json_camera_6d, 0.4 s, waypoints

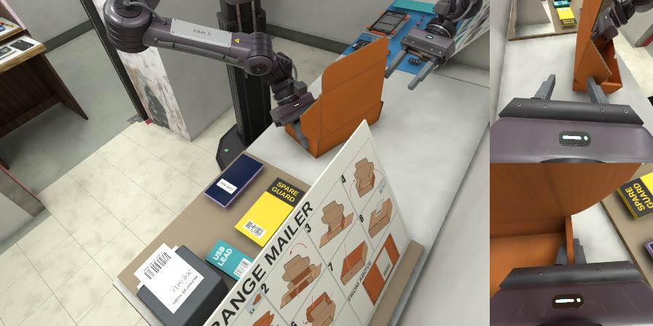R 169 -55 800, 43 88 21, -84 48 -26, 9. L 396 -215 760, -59 78 19, -56 -57 60, 62. Base. Camera 627, -11 -63 -77
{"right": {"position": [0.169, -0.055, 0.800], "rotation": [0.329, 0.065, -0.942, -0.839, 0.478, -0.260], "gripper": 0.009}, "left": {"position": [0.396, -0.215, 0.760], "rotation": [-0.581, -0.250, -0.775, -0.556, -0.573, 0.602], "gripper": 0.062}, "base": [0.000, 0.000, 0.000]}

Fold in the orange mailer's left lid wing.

{"right": {"position": [0.169, -0.052, 0.802], "rotation": [0.328, 0.065, -0.942, -0.844, 0.468, -0.262], "gripper": 0.004}, "left": {"position": [0.344, -0.197, 0.752], "rotation": [-0.576, -0.257, -0.776, -0.518, -0.620, 0.590], "gripper": 0.050}, "base": [0.000, 0.000, 0.000]}
